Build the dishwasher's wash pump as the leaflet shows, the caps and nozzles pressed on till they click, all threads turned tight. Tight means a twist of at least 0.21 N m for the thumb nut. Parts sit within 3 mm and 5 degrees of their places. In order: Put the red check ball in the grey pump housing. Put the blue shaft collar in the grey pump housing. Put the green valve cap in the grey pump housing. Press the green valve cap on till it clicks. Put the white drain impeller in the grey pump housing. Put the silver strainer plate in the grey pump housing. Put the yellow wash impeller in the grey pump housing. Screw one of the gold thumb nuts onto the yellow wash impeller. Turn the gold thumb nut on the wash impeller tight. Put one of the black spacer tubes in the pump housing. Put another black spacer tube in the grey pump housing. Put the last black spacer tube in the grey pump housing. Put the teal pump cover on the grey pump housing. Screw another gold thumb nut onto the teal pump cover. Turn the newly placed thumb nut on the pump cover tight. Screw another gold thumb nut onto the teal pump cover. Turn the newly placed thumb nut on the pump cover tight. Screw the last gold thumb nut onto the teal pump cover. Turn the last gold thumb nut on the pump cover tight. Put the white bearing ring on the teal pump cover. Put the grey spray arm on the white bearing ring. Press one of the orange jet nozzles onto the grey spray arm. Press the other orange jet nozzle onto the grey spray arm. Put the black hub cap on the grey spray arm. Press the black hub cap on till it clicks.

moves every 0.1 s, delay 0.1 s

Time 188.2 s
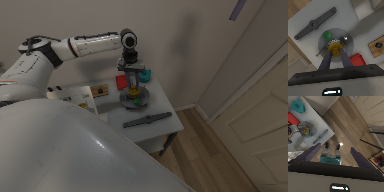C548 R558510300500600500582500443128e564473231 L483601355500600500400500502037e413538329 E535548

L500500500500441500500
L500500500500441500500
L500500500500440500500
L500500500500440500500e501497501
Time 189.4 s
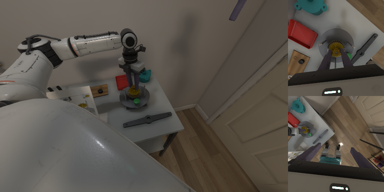C548 R558511300500600500582500443128e564473231 L484601356500600500589500455037e413537329 E535548

L500500500500440500500
L500499500500440500500
L500500500500440500500e499498500
L500500500500440499500
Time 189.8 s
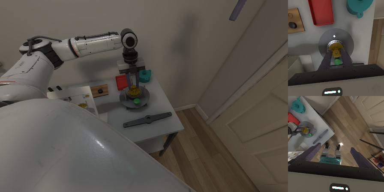C548 R558511300500600500582500443128e564473231 L483601355499600500591500542037e414538329 E535548

L500500500500442499477
L500500500500453500500
L500500500500466500500
L500500500500482500500
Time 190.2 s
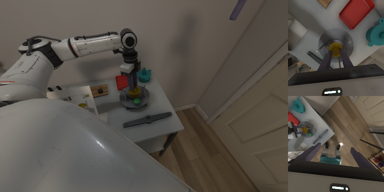C548 R558510300500600500582500443128e564473231 L483601355500600500531500595037e413538329 E535548

L500500500500494500500
hold
hold
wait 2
L500500501500513500500
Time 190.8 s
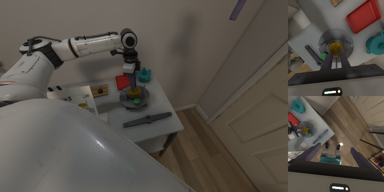C548 R558510300500600500582500443128e564473231 L483601355500600500515500599027e413538329 E535548

L500500501500527500500e499496500
L500500500500542500500
L500500500500554500500
L500500500500559500500
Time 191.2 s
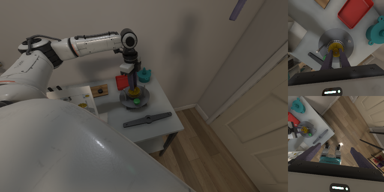C548 R558510300500600500582500443128e564473231 L483601355500600500550500586027e413538329 E535548

L500500500500559500500
L500500500500560500500e499497500
L500500500500560500500
L499500500500560500500
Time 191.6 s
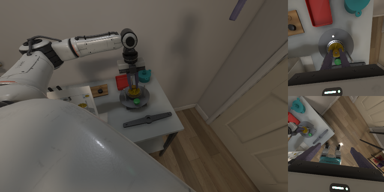C548 R558510300500600500582500443128e564473231 L484601355500600500599500515027e413538329 E535548

L499500500500560500500
L499500500500560500500
L499500500500560500500
L499500500500559500500e499497500
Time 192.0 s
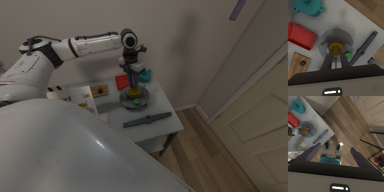C548 R558510300500600500582500443128e564473231 L484601355500600500573500432027e413538329 E535548

L498500500500559500500
L498500500500560500500
L498500501500560500500
L498500501500560500500
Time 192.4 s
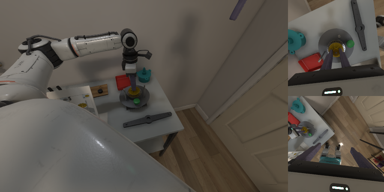C548 R558510300500600500582500443128e564473231 L484601355500600500493500400027e413538329 E535548

L498500501500560501500e499497500
L498500501501560501500
L498500502501559500500
L499500502500559500500
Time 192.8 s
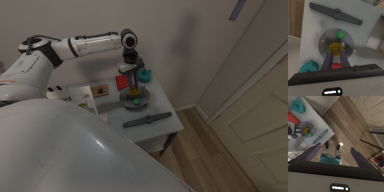C548 R558511300500600500582500443128e564473231 L484601355500600500417500444027e413538329 E535548

L499500502500560500500
L499500502501560500500e499497500
L499500502501558500510
L499500502501547500500
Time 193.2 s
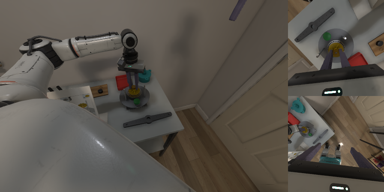C548 R558510300500600500582500443128e564473231 L484601355500600499405500530027e414538329 E535548

L500500502500532500500
L500500502500506500500
L500500500500480500500
L500500500501459500500
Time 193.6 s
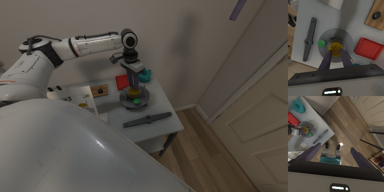C548 R558510300500600500582500443128e564473231 L484601355500600499427500569037e414538329 E535548

L500500500501446500500e499497500
L500500500500441500500
L500500500500441500500
L500500500500441500500
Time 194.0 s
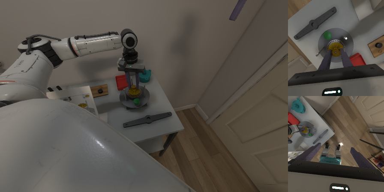C548 R558510300500600500582500443128e564473231 L483601355500600500400500502037e413537329 E535548

L500500500500440500500
L500500500500440500500e499498500
L500500500500440500500
L500499500500440500500
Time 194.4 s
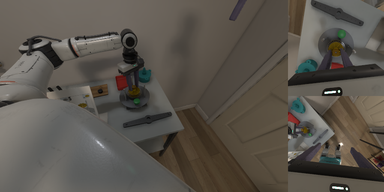C548 R558510300500600500582500443128e564473231 L483601355500600500436500423037e413538329 E535548

L500500500500440500500
L500500500500440500500
L500500500500440500500e499497500
L500500500500441500500
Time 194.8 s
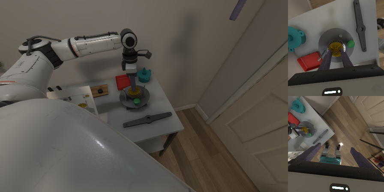C548 R558510300500600500582500443128e564473231 L483601356500600500520500402037e413538329 E535548

L500500500500441500500
L500501500499440500500
L500500500500440500500
L500500500500440500500
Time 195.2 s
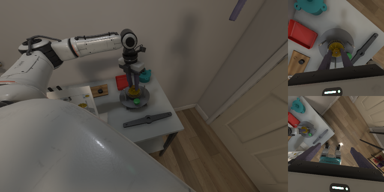C548 R558511300500600500582500443128e564473231 L483601356500600500589500455037e413538329 E535548

L500500499500440500500e499497500
L500500500500440500500
L500499500500440500500
L500500500500440500500
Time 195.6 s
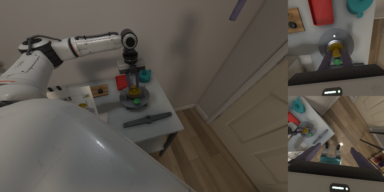C548 R558511300500600500582500443128e564473231 L483601355500600500591500542037e414538329 E535548

L500500500500443499477
L500500500500453499500
L500500500500466500500e499497500
L500500500500482500500
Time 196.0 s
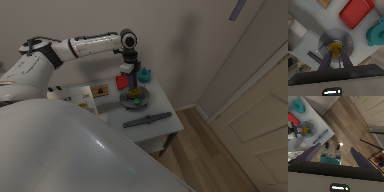C548 R558511300500600500582500443128e564473231 L483601355500600500532500595037e413539329 E535548

L501500500500494500500
hold
hold
hold
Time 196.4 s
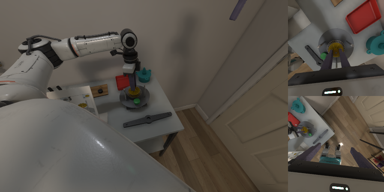C548 R558510300500600500582500443128e564473231 L483601355500600500516500599027e413538329 E535548

hold
L500500501500512500500
L500500501500525500500
L500500500500539500500
L500500500500550500500
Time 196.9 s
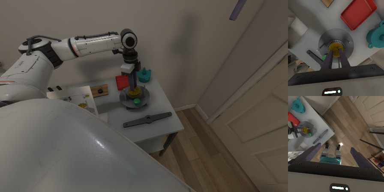C548 R558510300500600500582500443128e564473231 L483601355500600500540500592026e413538329 E535548

L500500500500554500500
L500500500500555500500e499497500
L500500500500556500500
L500500500500556500500
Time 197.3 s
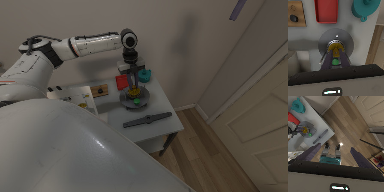C548 R558510300500600500582500443128e564473231 L484601356500600500594500534026e413538329 E535548

L500500500500555500500
L499500500500555500500
L499500500500556500500e500499500
L499500500500556500500
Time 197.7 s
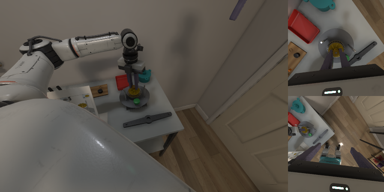C548 R558510300500600500582500443128e564473231 L484601356500600500588500453026e414538329 E535548

L499500500500555500500
L498500500500555500500
L498500500500555500500e499497500
L498500500500554500500
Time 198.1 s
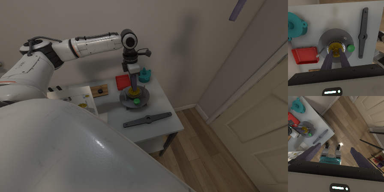C548 R558511300500600500582500443128e564473231 L484602355500600500525500403026e413539329 E535548

L499500501500546500500
L499500501500537500500
L499500501500533500500
L499500501500533500500
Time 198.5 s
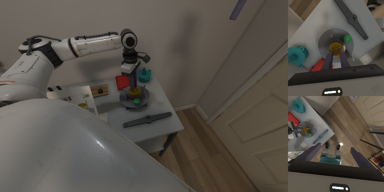C548 R558510300500600500582500443128e564473231 L484601355500600500461500408025e413538329 E535548

L499500501500532500500
L499500501500532500500e499496500
L499500501500532500500
L499500501500532500500
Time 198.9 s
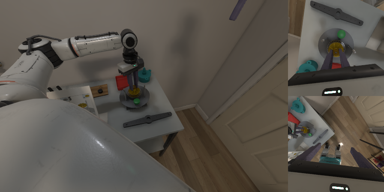C548 R558510300500600500582500443128e564473231 L484602355500600500422500437025e413538329 E535548

L499500501500532500500
L499500501500533500500
L499500501500533500500
L499500501500532500500
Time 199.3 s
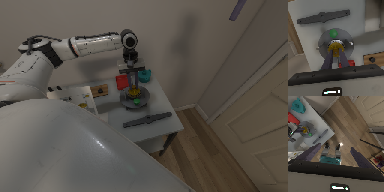C548 R558510300500600500582500443128e564473231 L484602355500600500402500482025e413538329 E535548

L499500501500532500500
L499500501500532500500
L499500501500532500500
L499500501500532500500e499497500
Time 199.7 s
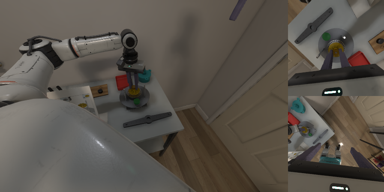C548 R558510300500600500582500443128e564473231 L484602355500600500404500529025e413538329 E535548

L499500501500532500500
L499500500500531500500
L500500500500492500500
hold
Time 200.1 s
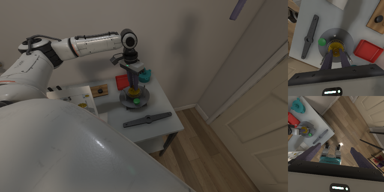C548 R558510300500600500582500443128e564473231 L484601355500600500423500564027e413538329 E535548

hold
hold
hold
L499500500501509500500
L499501500501518500500
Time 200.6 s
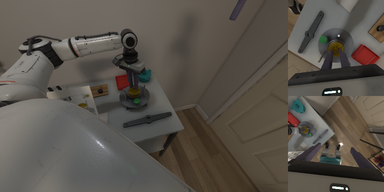C548 R558510300500600500582500443128e564473231 L484601355500600500413500549026e414538329 E535548

L499501500500520500500
L499501500500518500500
L499501500500515500500
L499501500500511500500
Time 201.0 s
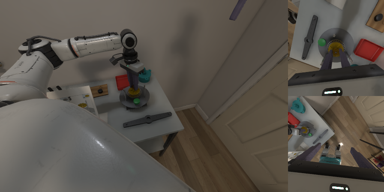C548 R558510300500600500582500443128e564473231 L484601355501600500427500569027e413538329 E535548

L499500500500507501500
hold
hold
hold
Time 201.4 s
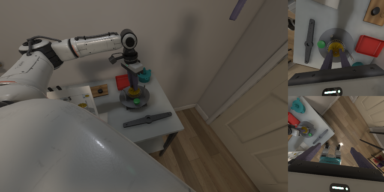C548 R558510300500600500582500443128e564473231 L484601355500600500435500576027e413538329 E535548

L499500501500500500510
hold
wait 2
L500500500
hold
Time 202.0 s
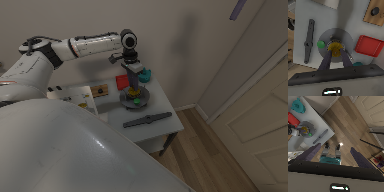C548 R558510300500600500582500443128e564473231 L483602356500600500435500576037e413538329 E535548

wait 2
L500496500
L500490500
L500485500
L499484500
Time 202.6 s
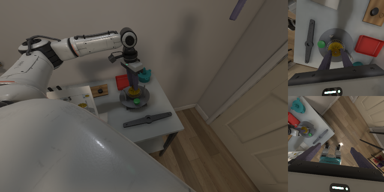C548 R558510300500600500582500443128e564473231 L484599355500600500435500576037e413538329 E535548

L493488501500496500500e495494498
L484494502500491500500e488495495
L474498502500485500500e480498488
L465500503500480500491e474501485
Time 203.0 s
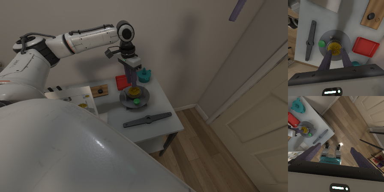C548 R558511300500600500582500443128e565473231 L480595356500600500430500572037e411536327 E535548

L458502504500477500500e470501480
L454503504499474500500e470500477
L452504504499473500500
L452504504500473500500
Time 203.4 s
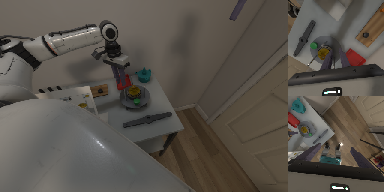C548 R558510300500600500582500443128e564473231 L463595357501600500410500544028e398536319 E535548

L452504504500473500500
L452504505500472501500
L452505505500472501500
L452505505500473500500
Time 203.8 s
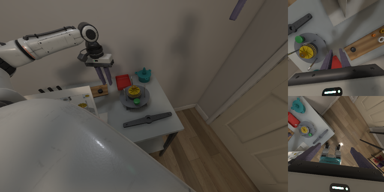C548 R558510300500600500582500443128e564473231 L442597359501600500400501504028e387536308 E535548

L451505505500473500500
L452505504500473500500
L452506504500473501500e489500482
L452505505500473501500e491501485
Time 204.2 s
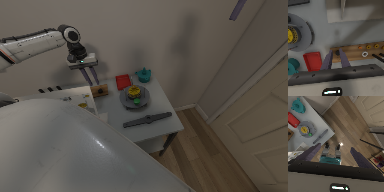C548 R558510300500600500582500443128e565473231 L421599361501600500407501463028e380535298 E535548

L452505505500473500500e493501487
L452506505500473500500e495499490
L452506504500473501500e496500492
L452505504500473501500
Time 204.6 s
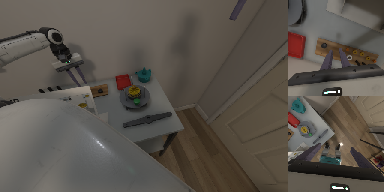C548 R558510300500600500582500443128e564473231 L399601363501600500430501428028e377535292 E535548

L452505505500473500500
L452506505500473500500
L452506505500473501500
L453506505500473501500
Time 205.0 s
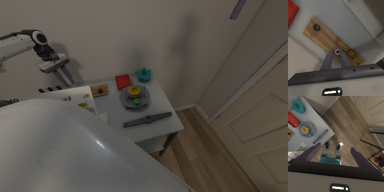C548 R558510300500600500582500443128e564473231 L378604365501600500465500406028e376534290 E535548

L458505504500476501500
L465504503500480501500
L475502503500486501500
L483501502500491501500
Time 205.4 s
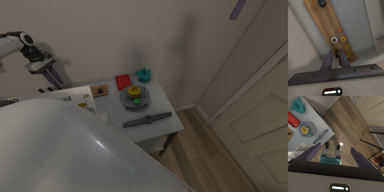C548 R558510300500600500582500443128e564473231 L360606367501600500501500400028e378535294 E535548

L491501501501495501500
L496501500
L498500500500499500500
hold
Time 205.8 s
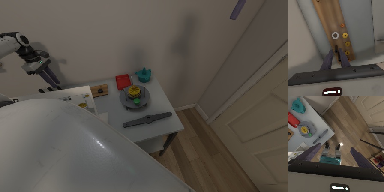C548 R558510300500600500582500443128e564473231 L355606367501600500510500401028e379535296 E535548

hold
hold
L500503499500500501500
L499506498
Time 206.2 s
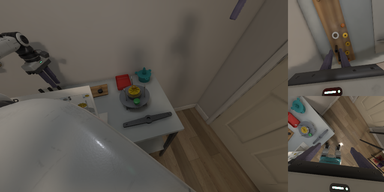C548 R558510300500600500582500443128e564473231 L355606367501600500511500401028e379535296 E535548

L499510499
L500514500
L500518500
L500520500
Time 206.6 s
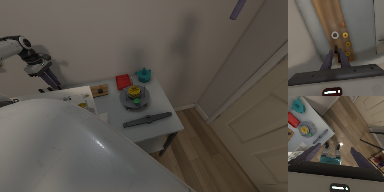C548 R558510300500600500582500443128e564473231 L355611367500600500511500401028e379535296 E535548

L500516500
L500510500
L500505500
hold
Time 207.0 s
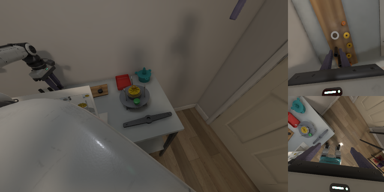C548 R558510300500600500582500443128e564473231 L355617367500600500511500401028e380535297 E535548

hold
L500499501500500500481
L500500501
hold
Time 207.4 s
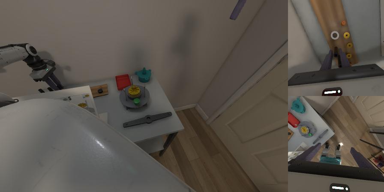C548 R558510300500600500582500443128e564473231 L355618367500600500511500401028e380536298 E535548

hold
hold
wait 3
L500496500
L500490500
